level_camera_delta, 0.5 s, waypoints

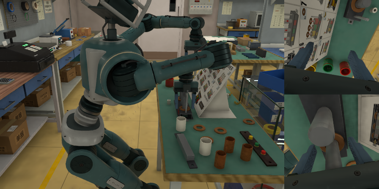R 206 480 1044, 0 99 -17, 100 0 -2, 67. L 282 327 1270, 0 100 0, -100 0 3, 74. Base. Camera 525, 0 37 93, 100 0 0

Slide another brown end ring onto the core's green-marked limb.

R501469501500500500501 L500500500500500500500 B500500500
